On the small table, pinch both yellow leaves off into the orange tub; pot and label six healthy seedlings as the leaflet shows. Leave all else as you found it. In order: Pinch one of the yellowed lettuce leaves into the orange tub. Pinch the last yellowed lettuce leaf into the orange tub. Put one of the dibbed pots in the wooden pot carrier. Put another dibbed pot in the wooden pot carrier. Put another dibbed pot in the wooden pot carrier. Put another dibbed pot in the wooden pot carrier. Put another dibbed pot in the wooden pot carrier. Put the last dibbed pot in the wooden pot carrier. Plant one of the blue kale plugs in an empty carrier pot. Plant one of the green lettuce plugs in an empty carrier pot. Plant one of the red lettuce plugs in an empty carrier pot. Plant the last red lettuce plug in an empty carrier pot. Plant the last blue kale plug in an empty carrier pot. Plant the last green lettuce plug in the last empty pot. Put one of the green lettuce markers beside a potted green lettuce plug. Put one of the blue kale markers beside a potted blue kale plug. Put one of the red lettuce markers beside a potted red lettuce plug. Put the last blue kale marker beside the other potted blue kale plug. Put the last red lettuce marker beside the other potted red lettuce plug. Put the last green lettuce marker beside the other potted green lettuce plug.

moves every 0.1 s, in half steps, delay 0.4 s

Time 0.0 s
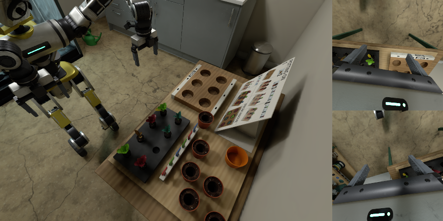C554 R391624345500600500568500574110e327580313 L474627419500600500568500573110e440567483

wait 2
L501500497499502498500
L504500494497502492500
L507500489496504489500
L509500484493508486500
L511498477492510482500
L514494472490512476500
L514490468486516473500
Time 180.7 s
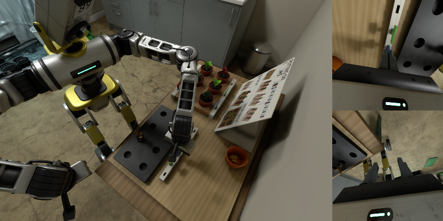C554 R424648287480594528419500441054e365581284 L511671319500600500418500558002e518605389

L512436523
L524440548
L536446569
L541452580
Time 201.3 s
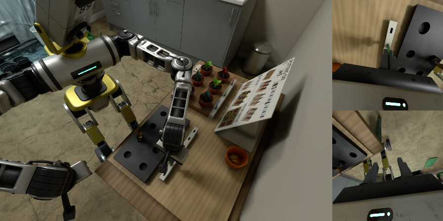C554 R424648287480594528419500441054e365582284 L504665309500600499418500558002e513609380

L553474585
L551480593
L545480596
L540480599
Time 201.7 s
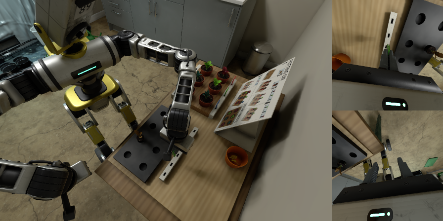C554 R424648287480594528419500441054e365582284 L510655318500600499418501558002e519604390

L533482603
L525484605
L518486604
L510488606e495494600
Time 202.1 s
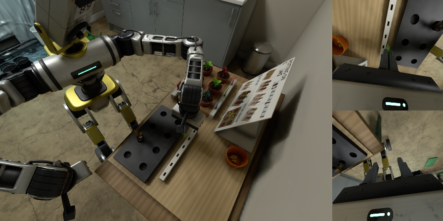C554 R424648287480594528419500441054e365582284 L519650339500600499418501558002e526603411

L504490607
L495490608
L488492607
L480494606
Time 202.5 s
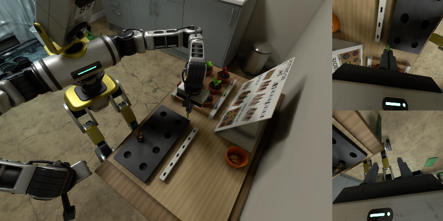C554 R424648287480594528419500441054e365582284 L523647363500600499418501558002e527603434

L475496605
L475498605503500501500
L478498605
L485500606
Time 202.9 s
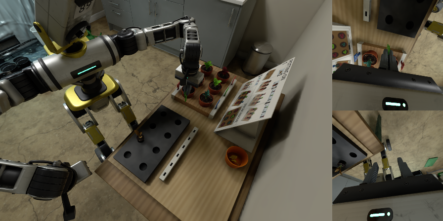C554 R424648287480594528419500441054e365581284 L520645386500600499418501558002e520605457

L493502609e407522589
L505506606e403518580
L518508604e400496568
Re500500500 L530508602e403472553
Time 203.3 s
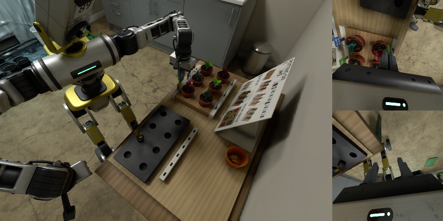C554 R424648287480594528419500441054e365581284 L515645409500600500418500558002e504607478

L544510597e422466536
L557512592e448486521
L567514586
L574516578501502497500
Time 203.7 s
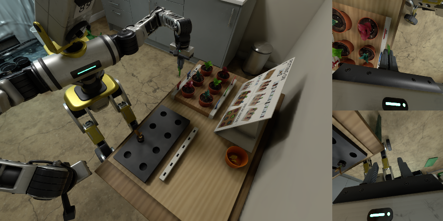C554 R424648287480594528419500441054e365581284 L518646432499600500418500558002e482607493

L578518569
L581526561e527500490
L576536552e536508487
L552542533
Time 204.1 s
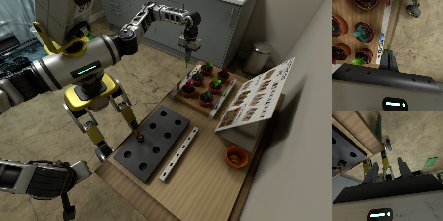C554 R424648287480594528419500441054e365581284 L531649452500600500419500558002e475604496

L525540512
L507530501502500499500
L504514498
L502506499
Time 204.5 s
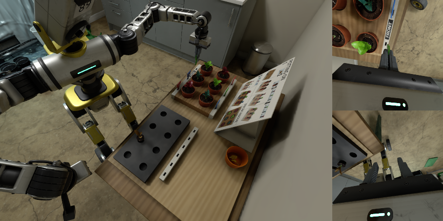C554 R424648287480594528419500441054e365581283 L546656463500600500419500558002e480605494

hold
hold
hold
hold
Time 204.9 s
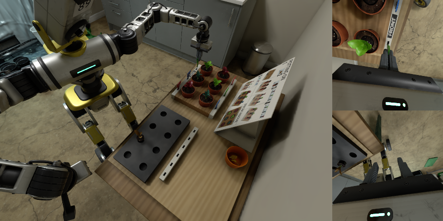C554 R424648287480594528419500441054e365581283 L547660464500600501419500558002e481605493

L499502498
L496506497
L497510499498498501500
L498512501
L500512500
L500512500
L500510500
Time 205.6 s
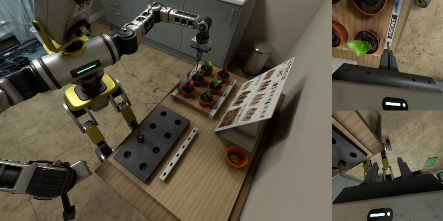C554 R424648287480594528419500441054e365581283 L546661463500600500419500558002e481605494

L500510500
L500512500
L500512500
L500510500
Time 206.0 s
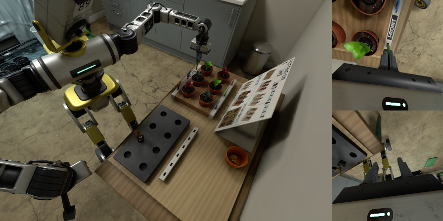C554 R424648287480594528419500441054e365581283 L546664463500600500418500557002e481605494

L500510500
L500512500
L500510500
L500506500
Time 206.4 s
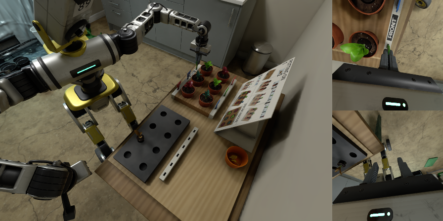C554 R424648287480594528419500441054e365581283 L546666463500600500418500557002e481605493

L500502500500500500514
hold
hold
hold
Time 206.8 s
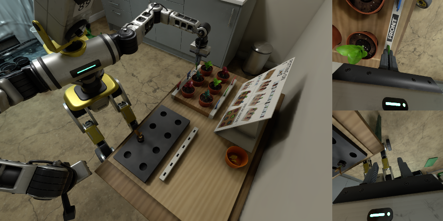C554 R424648287480594528419500441054e365581283 L546669463500600500418500557002e481605493

hold
hold
hold
L500468500
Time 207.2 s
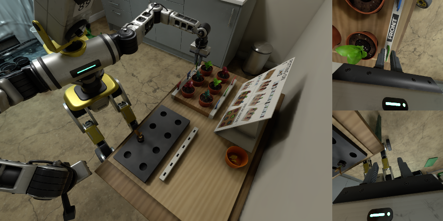C554 R424648287480594528419500441054e365581283 L546669463500600500418500557016e481605493

L499438503e493502504
L496430525
L494436551500500500540
L491444571500500500540
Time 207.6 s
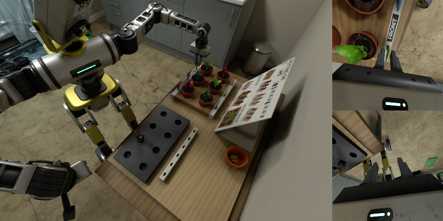C554 R424648287480594528419500441054e365581283 L546668463500600500418500557016e481605493

L489448581500500500540
L489450584500500500531
L489452581e478474505
L491462564e483470502
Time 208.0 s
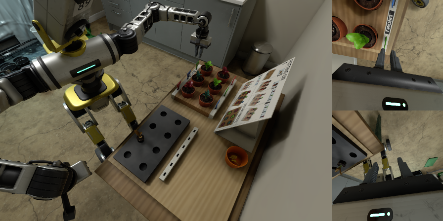C554 R424648287480594528419500441054e365581283 L545653471500600499418500557034e476604495

L494476540e489484501
L499488519
hold
hold
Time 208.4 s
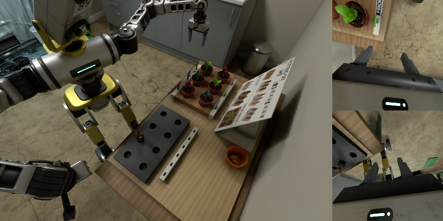C554 R424648287480594528419500441054e365581283 L542642488500600499418501557080e471599496

hold
hold
hold
hold
